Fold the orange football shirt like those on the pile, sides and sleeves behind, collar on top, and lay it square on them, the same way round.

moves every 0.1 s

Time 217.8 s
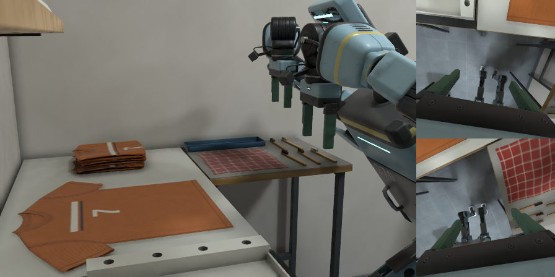C513 R553551585499600500485499599110e566528654 L559558491500600499485501599110e589527425

hold
R500498500e496503499 L500498500
R501492500e488507495 L501492500e494503501
R501486500e489501494 L501486500e490503502
R500480500e496489496 L500480500e491497503
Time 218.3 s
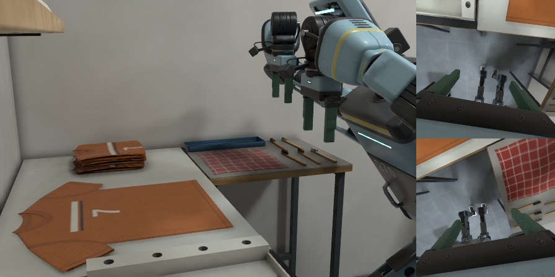C513 R553546585499600500485500599110e563529653 L559554491500600499485501599110e587527426

R500475500500500501500e501480497 L501475501e493491504
R501474500e503477498 L501474501e495488505
R501477500e504478499 L500477500e497487504
R500481500e503480500 L499481500e498488502
R499480500e503480500 L500480500500500501500e498487502
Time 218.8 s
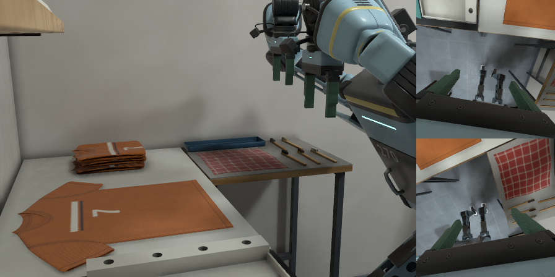C513 R554534585498600500485499599110e564518652 L559541491500600499485501599110e584521428

R499479500e503479500 L500479500e499485502
R500480500e503479500 L500480500e500483502
R500480500e503479500 L500480500e501481502
R500478500e503478499 L500479500e502479502
R500478500e503478499 L500478500e503478502
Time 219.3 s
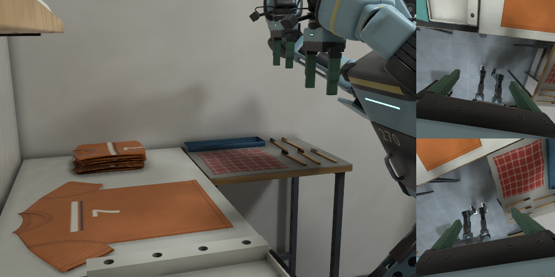C513 R553522585498600500485499599110e566506651 L559529491499600499485501599110e585511429

R500480500e503479499 L500480500e503479502
R499484500e502482500 L499484500500500499500e502482501
R499490500e502485501 L499490500e502486499
R499497500500500499500e501492501 L499496500
hold
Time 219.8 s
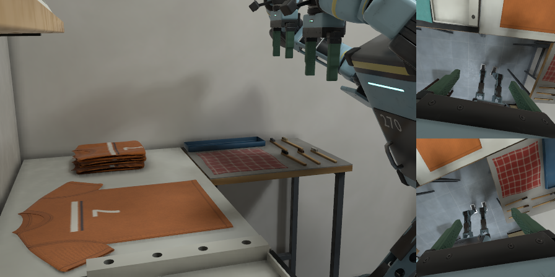C513 R553516585499600500485499599110e567498652 L559523492500600499485501599110e586503429

hold
R500498500 L500499500
L500499500
R500500499500500500497 L499499499500500500497
R501503496500499500500 L497501496499499503500
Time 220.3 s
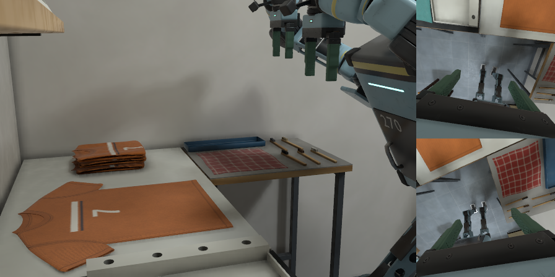C513 R553516585500600500485500599107e567498652 L559523491500600499485501599107e586503429

R503506493500498500495 L493502492498498506497e508495494
R504510489500496500500 L489504488497496509500e513491491
R505513486500495500497 L486505484496495512497e517489489
R506515484500495500500 L484505483495495514500e518490488
R506515484500495500497 L484505482495495514497e518490489
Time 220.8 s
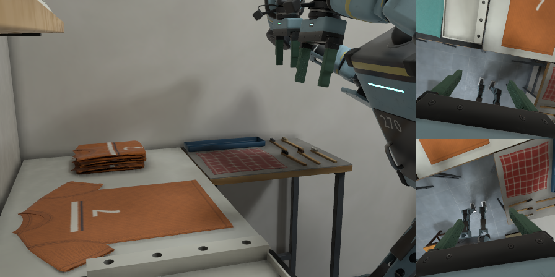C513 R555523578499600501477499597098e564499649 L552526484480598491476504597098e593500424

R506515484500495500500 L484505482495495514500
R505515484500495500497 L484505482495495514497
R505515484500495500500 L485505483495495513500
R505515485499495500497 L485505483495495513497
R506515484499495500500 L485505483495495514500
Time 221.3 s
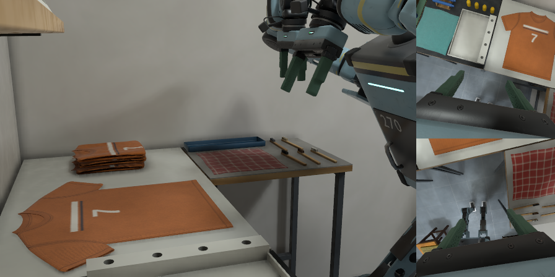C513 R558531569499600500468500595092e560501643 L543529474458588480466505594092e598500419

R506515484500495500497 L485504482495495514497
R506515484500495500500e494500488 L485504482495495513500
R505515485500495500497 L485504482495495513497
R505515485500495500500 L485504483495495514500
R505515484499495500497 L485504483495495514497
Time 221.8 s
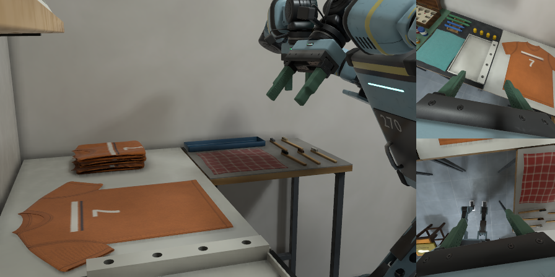C513 R561540560499600500459499591083e556502636 L535531465440573468456503590083e601504415

R505515484500495500500 L486504482495495513500
R506515485500495500497 L487504483496495513497e504506496
R505512488500496500500 L489503486497496511500
R503508491500497500500 L492501491497498508500
R501504495 L496501495498499504500
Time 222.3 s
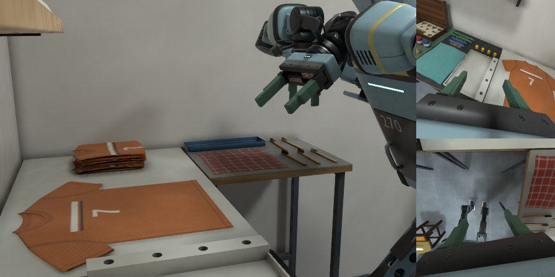C513 R563546554499600500452499588080e552505629 L529533458429558459450500586080e602508413

hold
hold
hold
R503505495500498500496 L498507497501498499496
R507512488500497499492 L495515492502497498492
R511519481500496499500e493505480 L492525488503496496500
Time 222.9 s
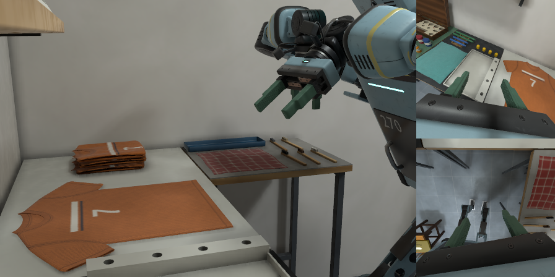C513 R565549551500600500450500587072e551506626 L528536456431559458447500585072e602510412

R513524476499494500497e493505474 L490532485504495495497
R515526474499493500500e492508471 L489534484504494495500
R515526473500494500496e492509469 L490534483504494495496
R515526473500494500500e494509466 L490534484504495495500
R515526473500494500496 L490535484504495495496
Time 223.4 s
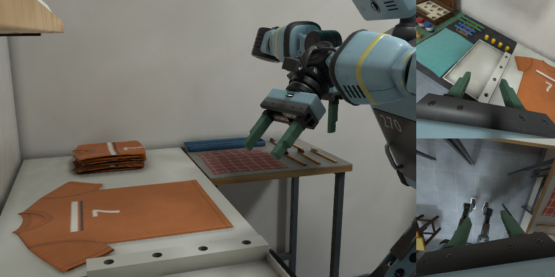C513 R572562537500600500441500581065e547510610 L523554448442568456439499579065e601517411

R515526474499494500500 L489534484505494495500
R515526474499493500496 L490534485505494495497e496511500
R514526474500493500500 L490534485504495495500e496509502
R515526473500494500497 L490533484504495495496
R515526473499494500500 L490534484504495495500
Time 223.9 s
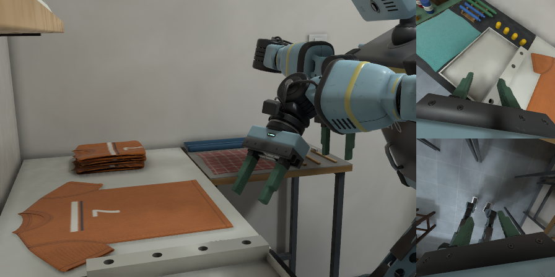C513 R580577522500600500432500573054e546517592 L517573439454577456431499572054e598524411

R514525474499494500496e505511469 L490532485504495496496
R511520480500495500500 L492527488503495496500
R508514486500496500500 L494518492502497497500
R504508493 L497510496
L499502499501499500500
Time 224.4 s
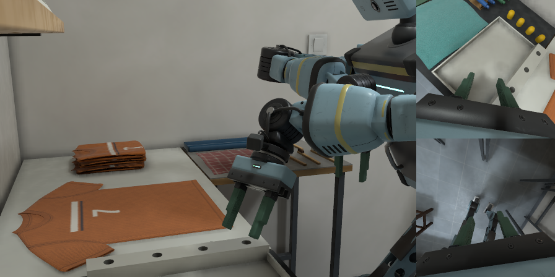C513 R585586513500600500426500567050e548522580 L513585434462582457426500567050e596529413

L501500500
R500500500 L501500500500500500500
hold
B506504493
B517511482
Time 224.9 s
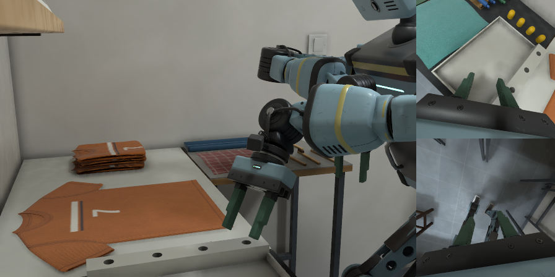C513 R585586513500600500426500568050e547522580 L512585434461582457426500567050e594529413

B529518469
B538524459
B545527452
L499500500 B549529448
B550530447
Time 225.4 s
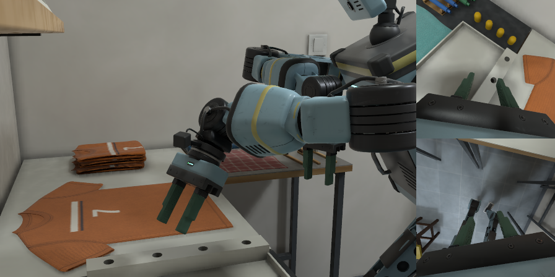C513 R561586509500600500438500578050e535522581 L478585442455582464437500578050e556529409

B547528449
B541525456
B532520465
B522513476
B510506489
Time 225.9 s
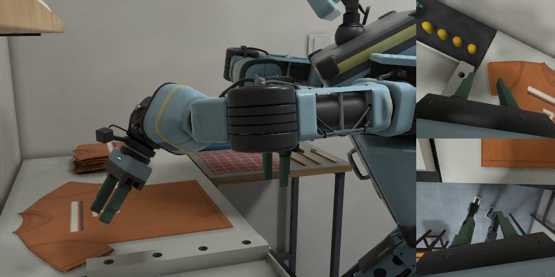C513 R537586508500600500450500587050e523522584 L445585455451582471450500586050e517529410

hold
B499500500
B501501498
B503502497
B504502497
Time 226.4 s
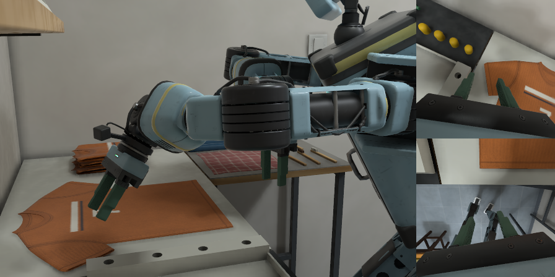C513 R537586509500600500451500587050e522522585 L444585456450582472451500587050e515529411

B504503496
B505503494
B506504494
B506504493
B507504493
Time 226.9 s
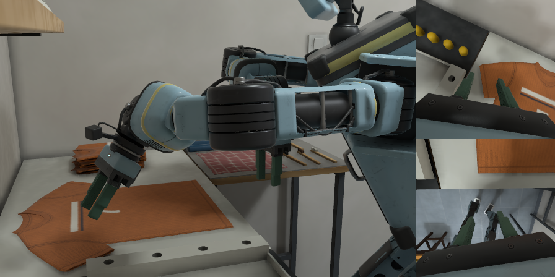C513 R534586509500600500453500588050e521522585 L439585458450582473452500588050e510529411

B507505492
B507505492
B508505491
B509505491
B509506490
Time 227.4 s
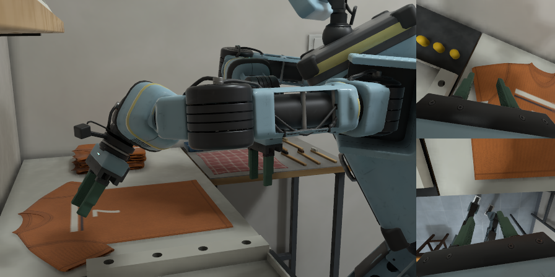C513 R530586509500600500455500589050e518522586 L434585462449582474455500589050e502529413

B509506490
B509506490
B509506491
B509506490
B509506490
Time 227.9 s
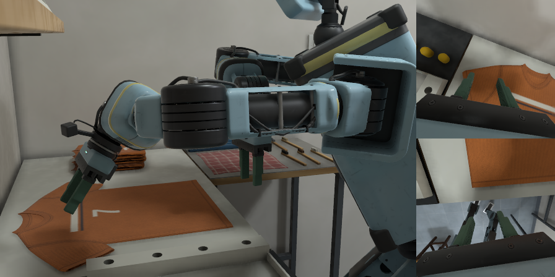C513 R524586510500600500459500591050e516522587 L426585466448582476458500591050e493529415

B509506490
B508506491
B508505491
B508505491
B508505491
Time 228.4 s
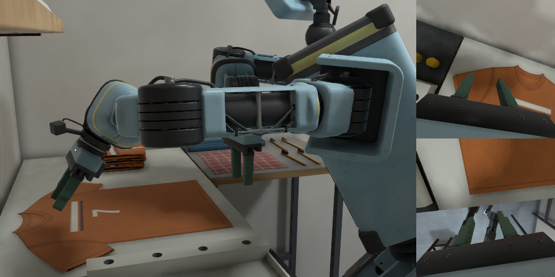C513 R518586511500600500462500593050e513522588 L419585471447582478462500592050e485529417

B507505492
B507504493
B506504494
B505504494
B505503494
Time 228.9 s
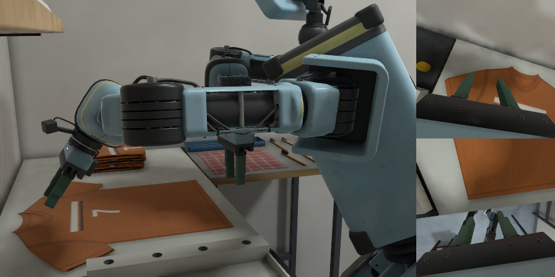C513 R514586512500600500465500594050e511522589 L414585474447582479464500593050e478529418

B504503495
B504502496
B503502497
hold
hold
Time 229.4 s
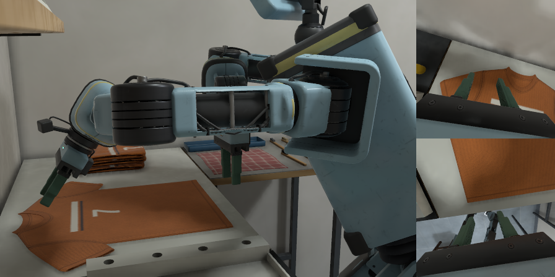C513 R512586512500600500466500594050e510522590 L411585476446582480466500594050e475529419

hold
hold
hold
hold
hold
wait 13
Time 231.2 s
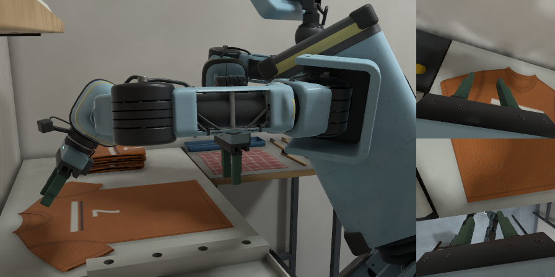C513 R512586512500600500466500594050e510522590 L411585476446582480466500594050e475529419

R498504501 L496503503
R495508502500501500500 L491507506500501500500
R491512504500502500500 L486513510500502500500
R489515505500503500500 L482516512500503500500
R488518505500503500500 L481517513500503500500
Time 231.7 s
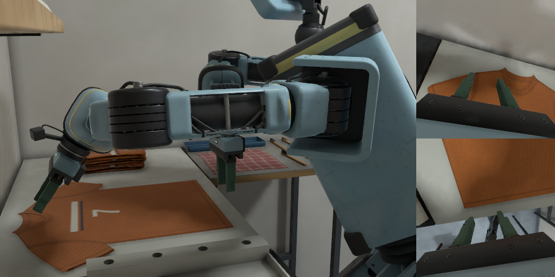C513 R508592514500600500469500595050e510525591 L405591481446582482468500595050e473531424

R489519504500502500500 L481517513500503500500
R490520504500503500500 L483519511500503501500
R491522504500503500500 L485522509500503501500e496509514
R493524503 L489525506500503500500e497509512
R496525502 L493526504
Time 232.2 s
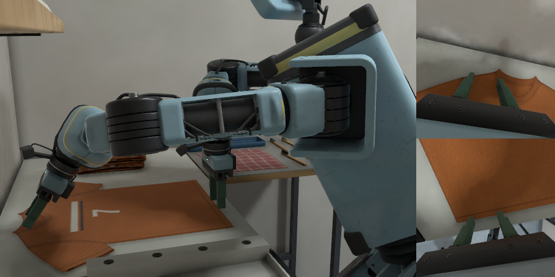C513 R503604516501600500473500596050e510532592 L397602486445582484473500596050e470536433

R498521500 L496523502
R499516500 L498516501
R500508500 L499507501
hold
R500500500 L500500500
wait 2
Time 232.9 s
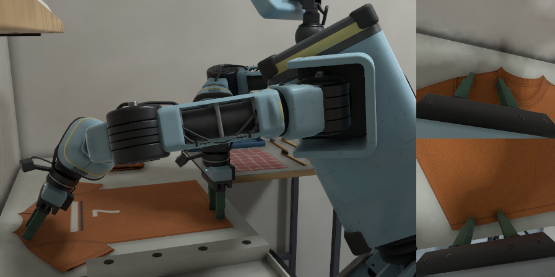C513 R503609516500600500473500596050e510536591 L396608486445582484473500596050e470540435

R500501500 L500501500500499500500
R500503500 L500503500
R500505500 L500505500
R500506500 L500506499
R500508501 L500506499501500500500
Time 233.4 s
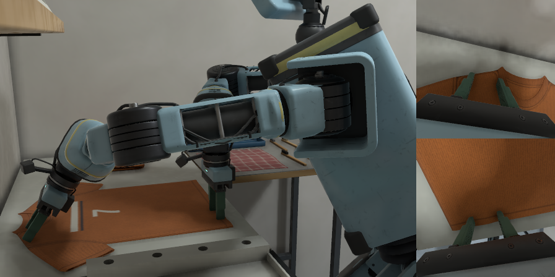C513 R503610516500600500473500596050e510536591 L396609486445582484472500596050e470541436

R500508501500500500500 L500507499
R500509500
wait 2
R500506501 L500505500
R500504501 L500503500
R500503500
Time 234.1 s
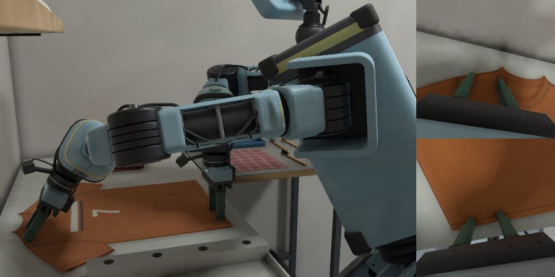C513 R503610516500600500473500596050e510536591 L396609486444582484472500596050e470541436

hold
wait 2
R500504500500500500494 L501503500500500500494
hold
R500503501 L500503499
hold
